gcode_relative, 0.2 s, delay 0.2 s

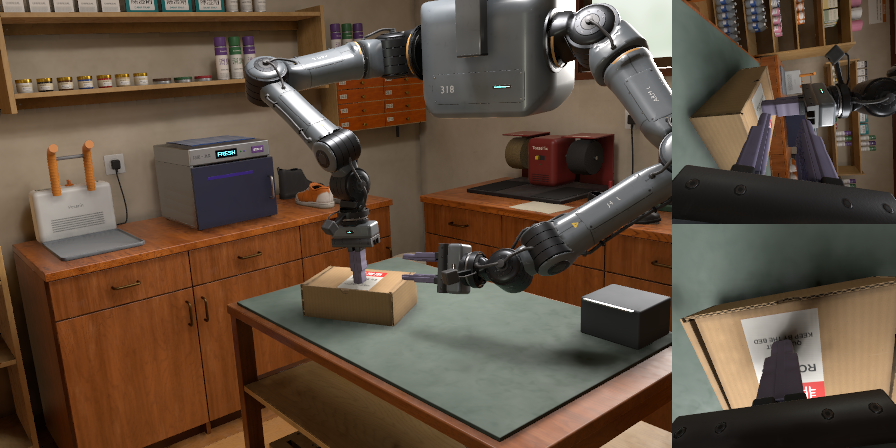R 359 -156 925, 1 6 -100, 22 -97 -5, 0. L 381 -8 974, 5 -100 -8, -30 -9 95, 30. Base. Camera 1437 672 1359, -75 -62 -22, -62 78 -7

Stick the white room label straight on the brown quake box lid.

T1 G91 G1 X12.3 Y3.1 Z8.2
